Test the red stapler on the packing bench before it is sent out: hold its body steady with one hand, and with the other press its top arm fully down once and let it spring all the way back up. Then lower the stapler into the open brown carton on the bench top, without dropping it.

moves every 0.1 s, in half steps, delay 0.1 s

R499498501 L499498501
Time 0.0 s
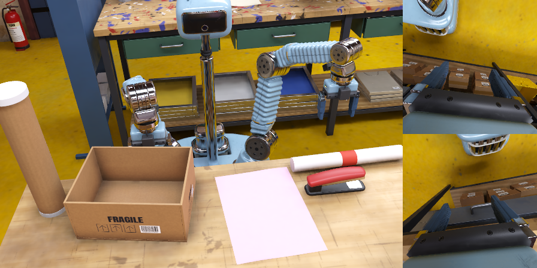C536 R449684477500600500600500507094e431663545 L597685529500600500600500507094e553661585

R499492501 L499492501
R499482501e500484500 L499482501e500484500
R501466501e500466500 L500466503e500466500
R500452503e500454500 L500450503e500454500
R500440503e506454494 L499440501e506454497
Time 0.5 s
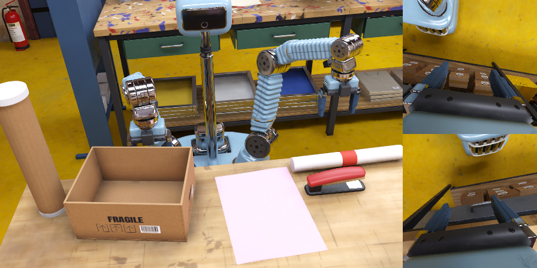C536 R449680477500600500600500507094e431660545 L597681529500600500600500507094e553658585

R499440501e506456494 L499442501e506454497
R500448500e503456497 L500448500e501454499
R499452501e500454500 L501452501e500454500
R499452501e500454500 L499452501e500454500
R499452501e500454500 L500452503e500454500
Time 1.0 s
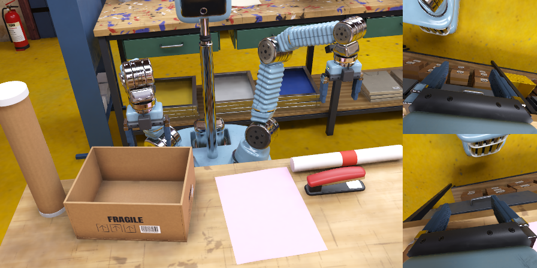C536 R449667477500600500600500507094e432649544 L597667529500600500600500507094e553646585

R499454501e499454501 L499454501e499454501
R499456501e499454501 L499456501e499454501
R500462503e494454506 L499462501e494454503
R500474503e494464506 L500474503e494466503
hold
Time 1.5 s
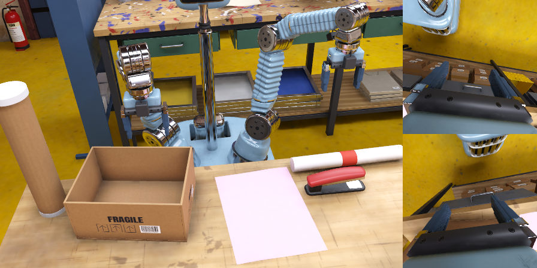C536 R449657477500600500600500507094e431638545 L597657529500600500600500507094e553635585

L499496501
hold
hold
hold
R500496500499518496500 L495496470496494504490
R501494499498538493500 L492494434492486509500
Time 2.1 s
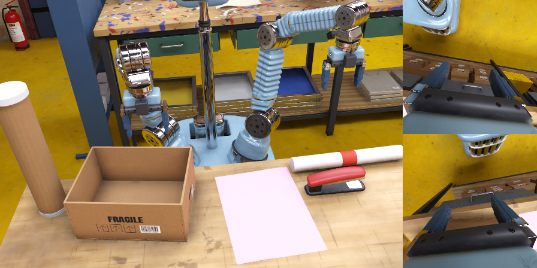C536 R449656477500600500600500507094e431635545 L597657529500600500600500507094e553633585

R506494497498554490500 L485494400490478513500
R507492498498562487500 L481494387489472512500
R506492500500568486500 L478494382489470509500
R503490500501568484500 L475494385489468503500
R504492499503568486500 L474494389489468500500
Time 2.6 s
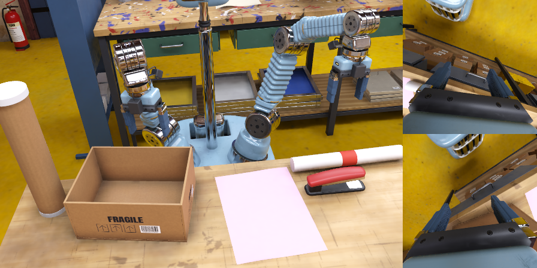C536 R450655477508600497593491463094e430635547 L594656506493599492596509525084e567635574

R504490499503568486500 L469494390489464495500
R504490499503568486500 L465496389487462490500
R504490499504568484500 L459496383486458483500
R504492499505568483500 L454494384483454478500
R504492499505566483500 L450494385481452474500
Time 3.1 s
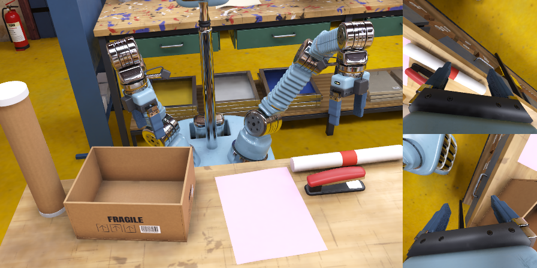C536 R451654476518598492555483418094e427635549 L587656478503598483585507553084e580643554

R504492499505566483500 L447492394478450468500
R503492497507564484500 L446492401477452464500
R503492497505558486500 L449490418477456464500
R501492499504552487500 L456492433477462467500
R503492500503542489500 L465490453480472472500
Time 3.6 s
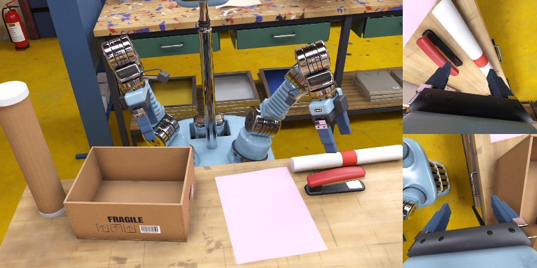C536 R452653475525596485501485401094e424635552 L574655453536590475557500582084e567648532

R503494500503532491500 L474492464484480476500
R501496501503518494500 L484494479490488485500
hold
R500496503
hold
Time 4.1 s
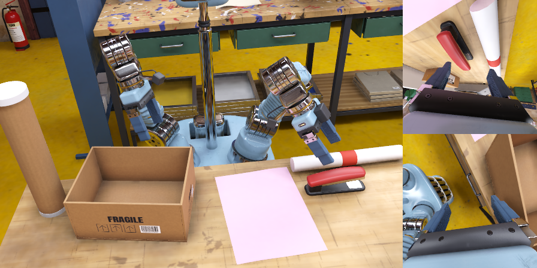C536 R453652474527595481477488403094e422635553 L568654444555579473543501590084e558650525

hold
hold
L500496503
R501494504 L501494504
hold
hold
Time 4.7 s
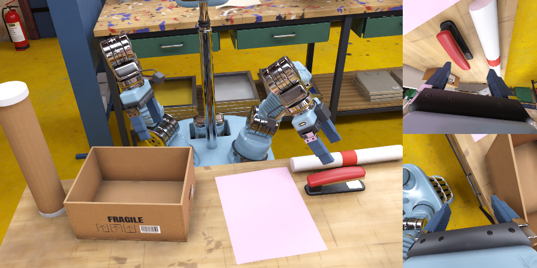C536 R453651474527595481477487403094e422635553 L569654445555579472544501590084e558650525

hold
L504502482496494493496
L508508463494486483500
L507516449492482476500
L506520453492478473500
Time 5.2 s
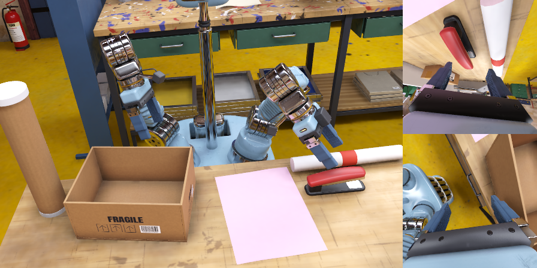C536 R453651474527595481477487403094e422635553 L570655440561575474538501592080e555651522

L503526462491478472500
L499532475491480475500
L501538487494482480500
L503538497497484486500
L507536501498490490500
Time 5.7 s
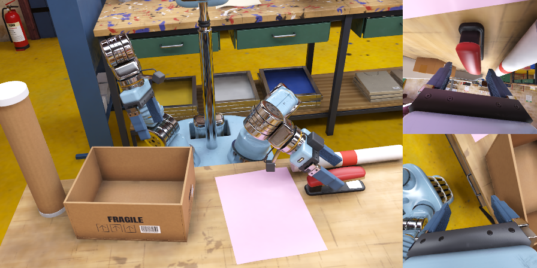C536 R453651474527595481477487403094e422635553 L570663432579559483521500598080e548659513

L506528503
L507514504
L503504503500500500500
hold
L500496503500498500460
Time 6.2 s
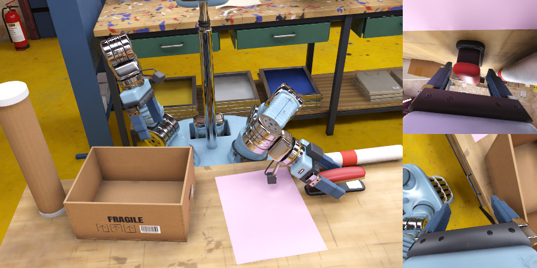C536 R453651474527595482477488403094e422635553 L571669432581556484519500598080e551659513

L500496503500500500460
L500498503500500500460
L500498503500500500460
L500498503500500500490
L500498500500500500490
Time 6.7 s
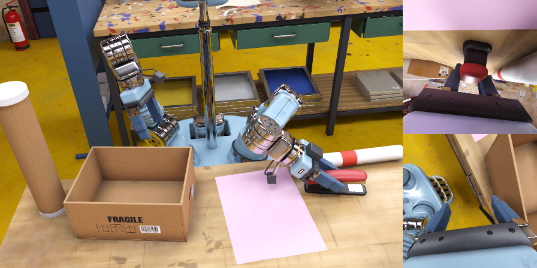C536 R453651474527595482477487403094e422635553 L571669432581556485518500598040e550659513

L500496500500500500490
L500488500500500500490
L500478503
L501464504
L500460503
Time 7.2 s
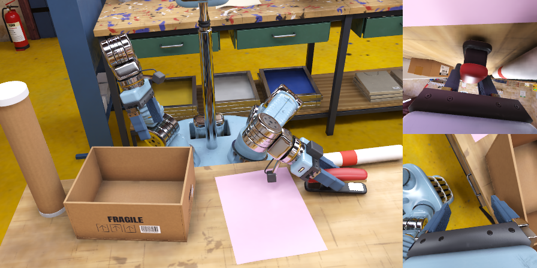C536 R453651474527595482477488403094e422635553 L571666432581556485518500598039e549659513

L500470503
hold
hold
hold
L472496492500510500500
L442494486500520500500
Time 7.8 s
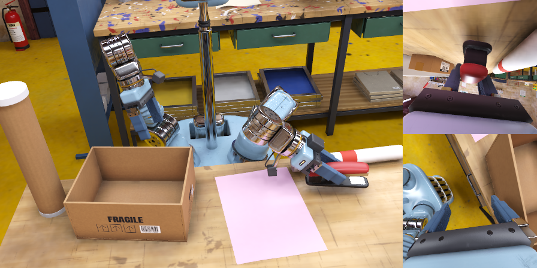C536 R453651474527595482477488403094e422635553 L571662432581556485518500598039e546660512

L408494483500530500500
L394496492500534500500
L386498507499538501500
L390496522499538501500e512466537
L400500535500534500500
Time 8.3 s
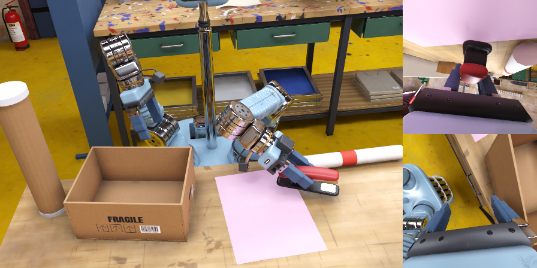C536 R453651474527595482478488403094e422635553 L550662430576556466542500591039e542656516

L412504540501530501500
L429514540501524501500
L448518534500518503500
L469522523500510500500
L483518512
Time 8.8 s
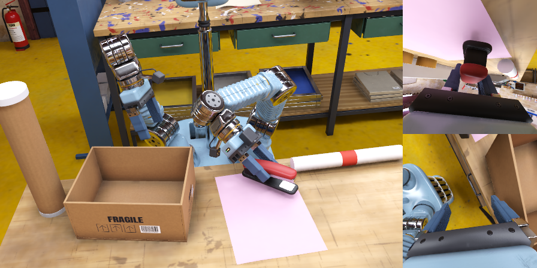C536 R453651474527595482477488403094e422635553 L529665438565556448562500578039e546649524

L494512506500502500500
L500508503500500500525
L503502503500500500500
hold
hold
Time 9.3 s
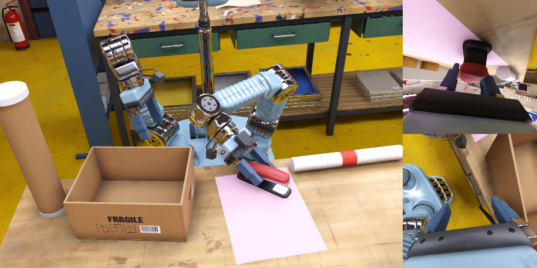C536 R453651474527595482477488403094e422635553 L527668439564556447564500577056e547648525

R507498501499502499486 L501492501500502500500
R538502492494508489500 L500466503503508503500
R577506483491514478500 L501440504507518504500
R613508472489520468500 L513432501510534507500
R632510466488524461500 L525440497513550507460
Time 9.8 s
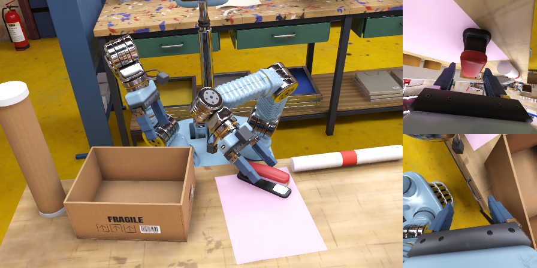C536 R459652473532592477472486405080e421635554 L527663440560558445568499573064e547647527

R641510463486524456500 L537452499514558508460
R636508462488524455500 L538458506514560508460e576484551
R624506461491520458500 L536464512511554508460
R610504461492518462500 L531470516506548508470
R586504466495514468500 L522476518500538508500
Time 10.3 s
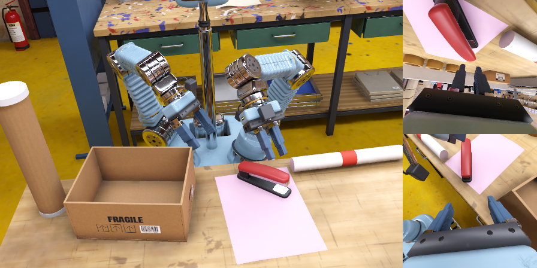C536 R492655463555574462450492414080e424635554 L535652440527568432593498535016e563642539

R566502472497510475500 L516480515497530506500
R535500484498506484500 L509488508499518504500
R514498494
hold
hold
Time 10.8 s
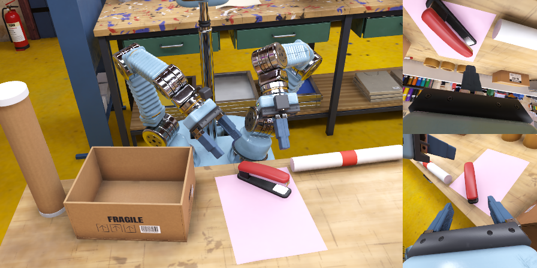C536 R505657457564563456443500418080e429634552 L538648442508569428599502514000e570641548

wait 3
L499498501
hold
hold
L499496501
hold
hold
R513514490503500506490e531498491
R526532478506502511500 L499498499
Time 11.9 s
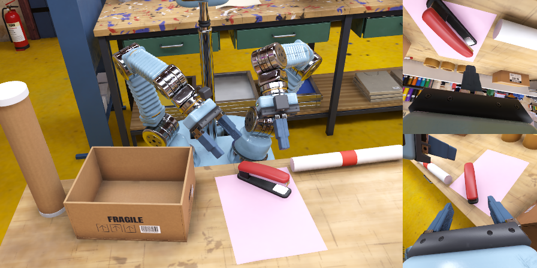C536 R505657457564563456443500418079e429634552 L538648442509569428599502514000e570641548

R538546470510504515500 L497506483501502499500
R535548467512506514500 L492514468503504497500
R529546473509506511500 L489520456503504497500
R524538481506504508500 L489520456503504497500
R515530490 L494518463
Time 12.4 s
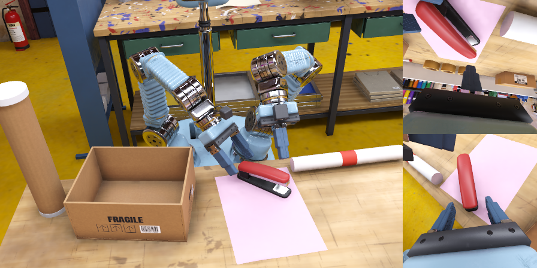C536 R514668450555573459440500420070e443635545 L537652435508570429599501512000e568643541

R510524493 L497516472501502499500
R503512497 L498508484
hold
R500498503 L499496501
R500498503500500500460
